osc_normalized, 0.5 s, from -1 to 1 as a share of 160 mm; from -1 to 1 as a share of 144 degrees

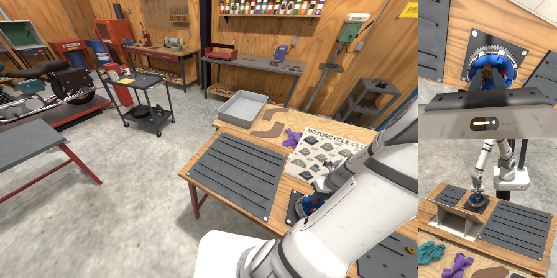R 365 -272 958, -1 0 -100, 4 -100 0, 23. Base. Camera 5 164 1584, 73 12 -68, 17 -99 0

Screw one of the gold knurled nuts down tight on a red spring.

[0.000, -0.004, -0.002, 0.002, 0.001, -0.172, 0.32, 0.000, 0.000, 0.000]
